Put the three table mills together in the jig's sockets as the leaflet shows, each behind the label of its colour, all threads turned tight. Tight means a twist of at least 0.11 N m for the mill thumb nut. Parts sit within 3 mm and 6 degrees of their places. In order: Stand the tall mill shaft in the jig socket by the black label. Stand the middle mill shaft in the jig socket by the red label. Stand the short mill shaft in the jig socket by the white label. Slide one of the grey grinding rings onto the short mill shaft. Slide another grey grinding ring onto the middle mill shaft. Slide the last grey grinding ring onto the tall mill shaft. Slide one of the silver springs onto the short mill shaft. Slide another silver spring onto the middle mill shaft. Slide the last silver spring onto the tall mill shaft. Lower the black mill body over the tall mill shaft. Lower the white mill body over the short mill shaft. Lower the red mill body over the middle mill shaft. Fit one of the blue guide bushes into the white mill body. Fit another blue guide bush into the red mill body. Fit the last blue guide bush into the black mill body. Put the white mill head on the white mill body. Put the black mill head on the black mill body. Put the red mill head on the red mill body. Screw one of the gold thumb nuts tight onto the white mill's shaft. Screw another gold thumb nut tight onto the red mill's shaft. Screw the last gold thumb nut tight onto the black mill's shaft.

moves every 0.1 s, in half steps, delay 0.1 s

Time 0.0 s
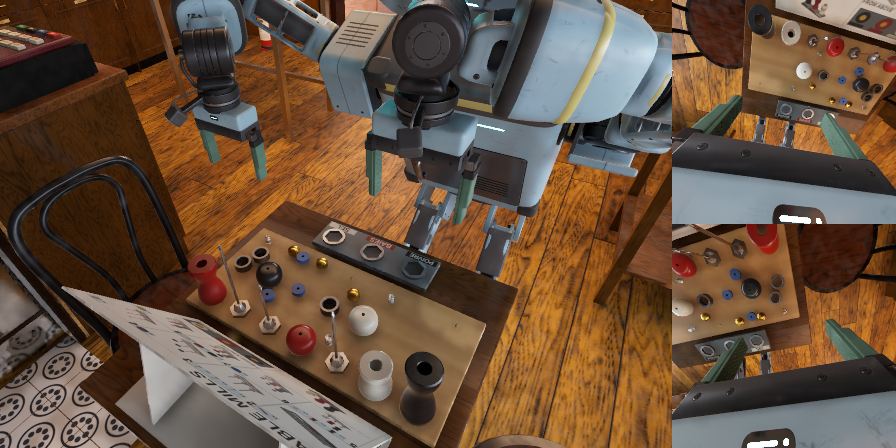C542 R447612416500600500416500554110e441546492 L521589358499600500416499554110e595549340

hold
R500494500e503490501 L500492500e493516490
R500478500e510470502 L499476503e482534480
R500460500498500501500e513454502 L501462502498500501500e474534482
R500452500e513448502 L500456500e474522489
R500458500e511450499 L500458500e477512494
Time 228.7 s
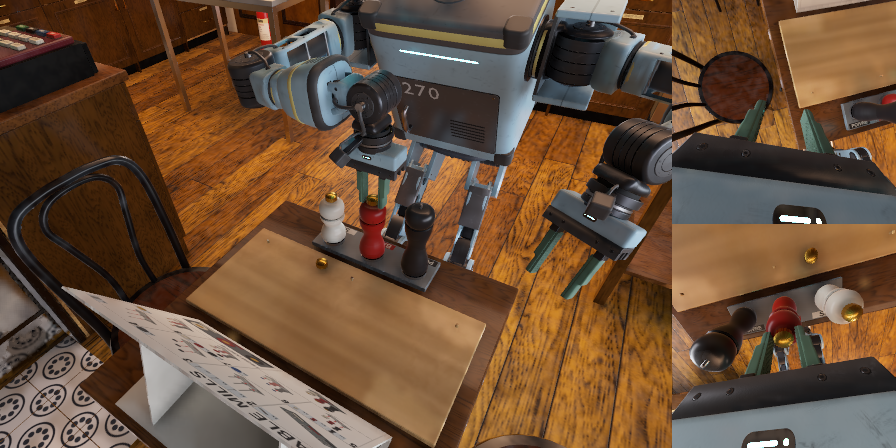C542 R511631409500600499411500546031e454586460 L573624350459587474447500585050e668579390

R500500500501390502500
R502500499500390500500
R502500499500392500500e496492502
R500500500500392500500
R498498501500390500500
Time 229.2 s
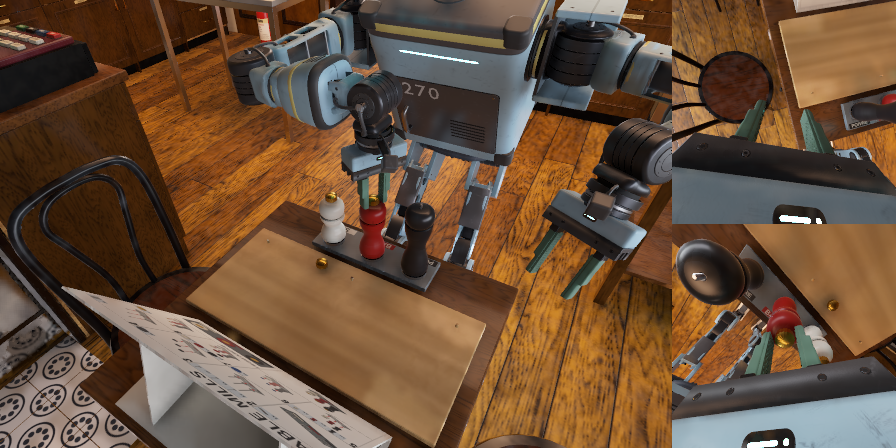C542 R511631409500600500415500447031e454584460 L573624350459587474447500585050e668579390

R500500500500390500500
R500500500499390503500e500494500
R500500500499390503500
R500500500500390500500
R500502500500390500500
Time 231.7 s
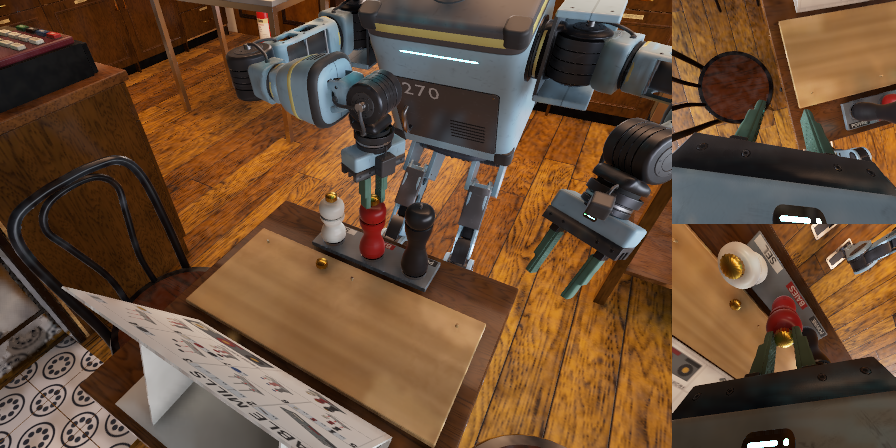C542 R511631409500600499588500547024e453582460 L573624350459587474447500585050e668579390

R500500500500610500500e500498500
R500500500500610500500
R500500500500610500500
R500500500499610498500e500500500
R500500500499610498500
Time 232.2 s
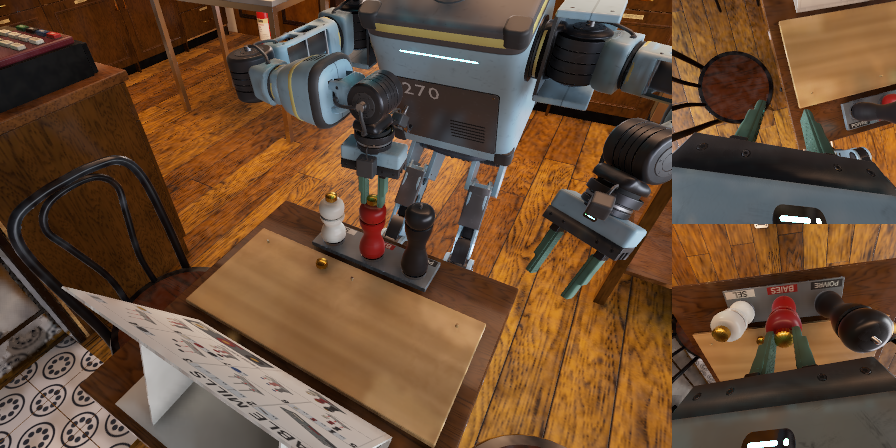C542 R511631409499600500585500448024e453583460 L573624350459587474447500585050e668579390

R502500499499610498500
R502500499499610498500
R502500499499610498500e500500500
R500500500499610498500
R500500500499610498500
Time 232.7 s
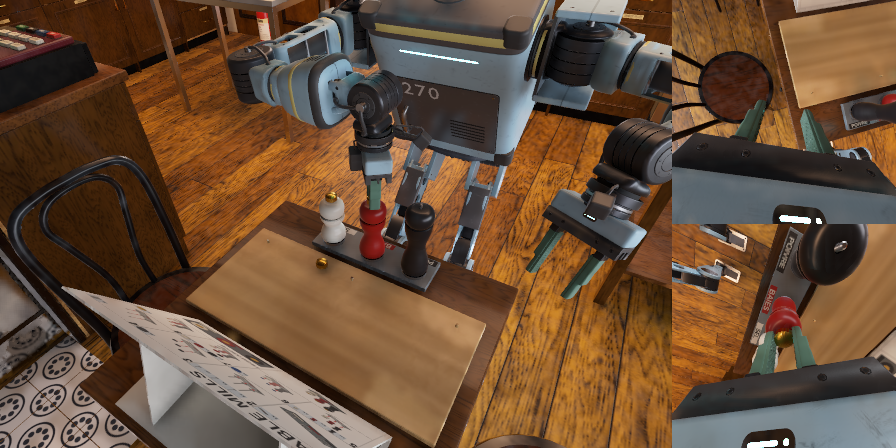C542 R511631409500600500498500400024e454583460 L573624350459587474447500585050e668579390

R500500500500610500500e500502500
R500500500500610500500
R500500500500610500500
R500500500500608500500e500500500
R500500500500608500500
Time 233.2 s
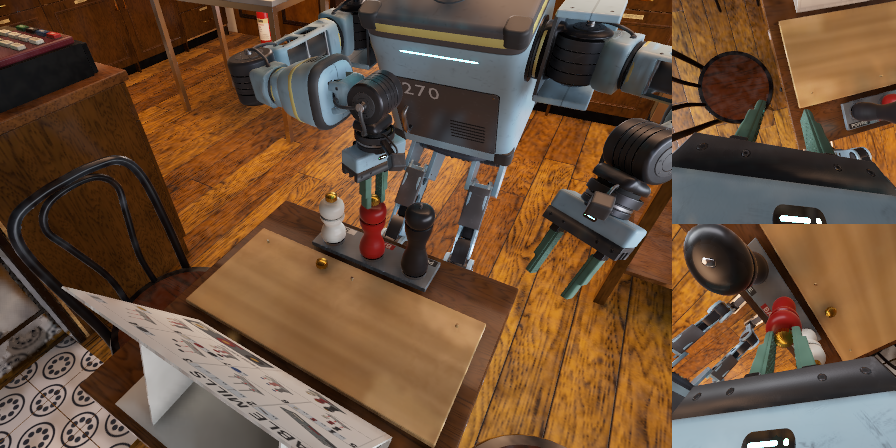C542 R511631409500600500413500452024e454584460 L573624350459587474447500585050e668579390

R500500500499610498500
R500500500499612498500
R500500500500610500500e500500500
R500500500500610500500
R500500500499610498500
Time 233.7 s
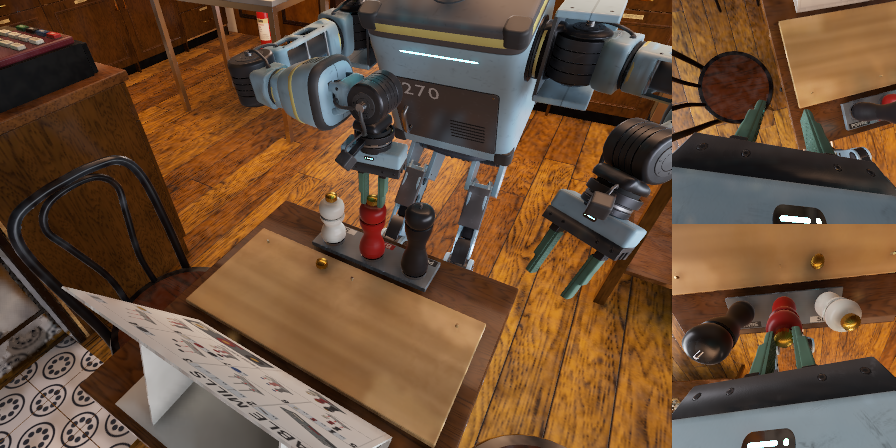C542 R511631409500600500414500551024e454585460 L573624350459587474447500585050e668579390

R500500500499610498500e500504500
R500500500499610498500
R502500499499610498500
R502500499499610498500e500502500
R500500500500602500500
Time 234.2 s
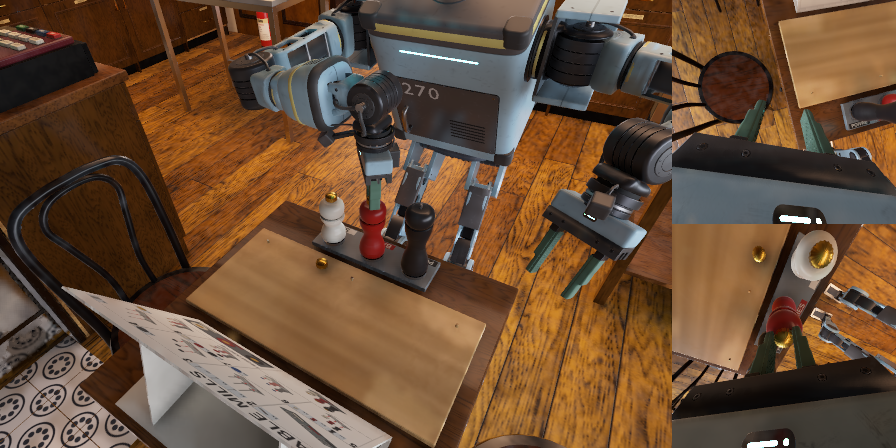C542 R511631409500600500501500600024e454587460 L573624350459587474447500585050e668579390

R500500500500564500500
hold
R500500500
R500500500500500500500
R500500500500500500510
R500500500500500500507
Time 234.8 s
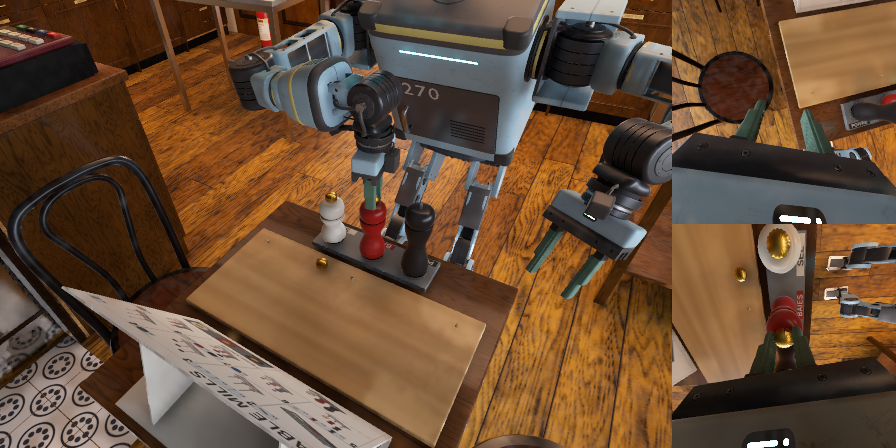C542 R511631409500600500538500592024e454587460 L573624350459587474447500585050e668579390

hold
hold
R500500500500494500500
R500500500500458500500
R500500500500420500500
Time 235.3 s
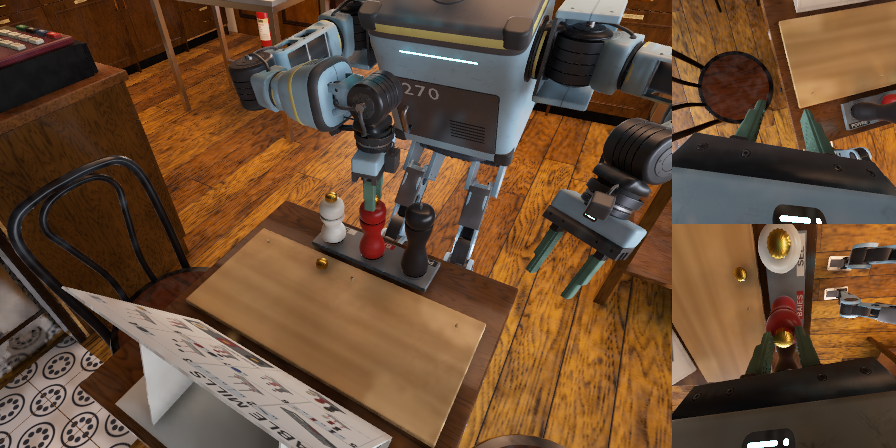C542 R511631409500600500537500593031e454587460 L573624350459587474447500585050e668579390

R500500500500404500500
R500500500500402500500e498490501
R500500500500402500500
R500500500500400500500
R500502500500400500500
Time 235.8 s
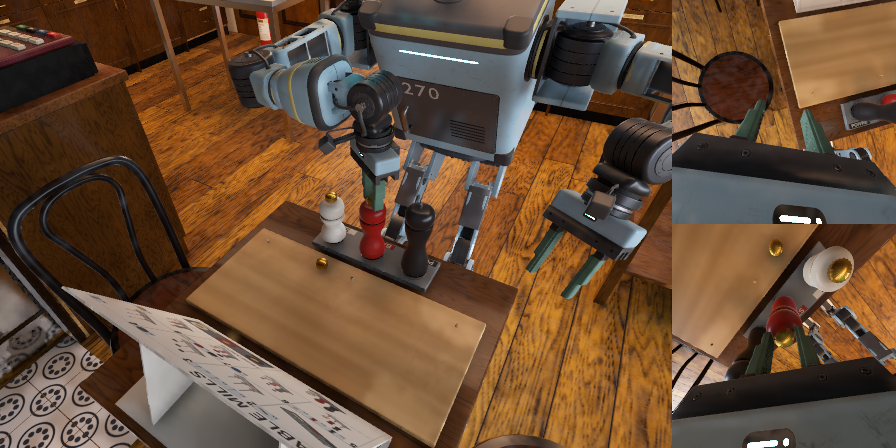C542 R511631409500600500454500589031e454585460 L573624350459587474447500585050e668579390

R500500500500402500500
R500500500500402500500e498490501
R500500500498402501500
R500500500498400501500
R500500500501400502500
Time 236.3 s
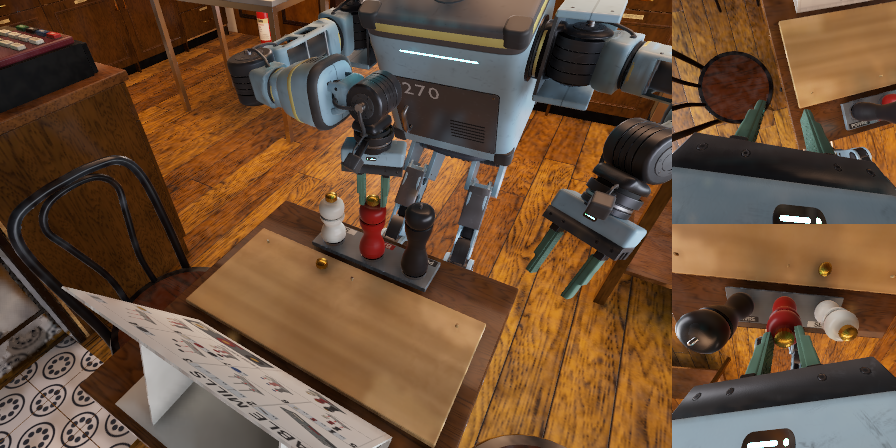C542 R511631409500600499401500515031e453584460 L573624350459587474447500585050e668579390

R500500500501400502500
R500500500500402500500e498494501
R500500500500402500500
R500498500500402500500
R500500500500400500500
